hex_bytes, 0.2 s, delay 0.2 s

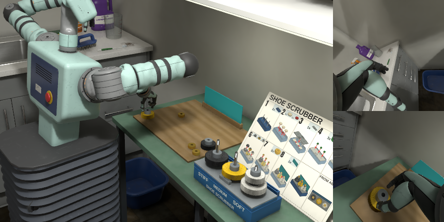R -68 807 1635, -14 98 15, 75 0 66, 27, tips 13 12 104, 12 67 106, 5 36 62. L -370 520 1931, 0 100 0, -19 0 -98, 81, tips 13 10 103, 18 -89 104, 3 -90 105. Base. Camera 862, 1 45 89, 100 -2 0

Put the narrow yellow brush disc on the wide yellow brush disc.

7FF80780E800800800A9E800800800800800800800800800800800800800800800000800800800800800800800800800800800800
